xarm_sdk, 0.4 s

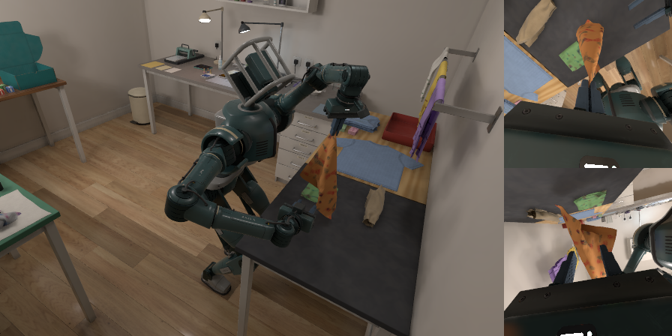R 394 -209 920, 1 98 -20, -100 1 0, 44. L 394 -46 1142, -12 14 -98, -75 -66 0, 2. Base. Camera 579 -985 1592, -38 73 -57, 86 50 6
right.set_servo_cartesian([394.5, -208.7, 920.2, -178.6, 78.2, -89.4])
right.set_gripper_position(339)
left.set_servo_cartesian([394.2, -45.7, 1141.5, 180.0, 10.7, -48.7])
left.set_gripper_position(15)
base.move(0.0, 0.0, 0.0)

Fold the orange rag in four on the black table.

right.set_servo_cartesian([394.6, -208.6, 920.4, -178.7, 78.1, -89.5])
left.set_servo_cartesian([394.9, -44.7, 1141.5, 180.0, 10.6, -33.2])
left.set_gripper_position(0)
base.move(-0.1, -0.1, 0.0)
